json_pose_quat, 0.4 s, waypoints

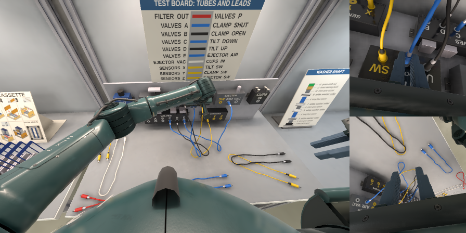R 260 -437 281, 19 34 -92, -88 47 -1, 28. L 578 -128 199, 57 0 -83, -1 100 -1, 11. Base. Head -3 45. Camera 110 -4 591, 71 -4 -71, -5 -100 0
{"right": {"position": [0.260, -0.437, 0.281], "rotation": [0.174, -0.503, 0.841, 0.099], "gripper": 0.028}, "left": {"position": [0.578, -0.128, 0.199], "rotation": [0.296, -0.007, 0.955, -0.001], "gripper": 0.011}, "base": [0.000, 0.000, 0.000], "head": [-0.051, 0.785]}

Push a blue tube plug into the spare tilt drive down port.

{"right": {"position": [0.261, -0.437, 0.281]}, "left": {"position": [0.599, -0.120, 0.198], "rotation": [0.303, -0.014, 0.953, 0.003], "gripper": 0.000}, "head": [-0.053, 0.784]}
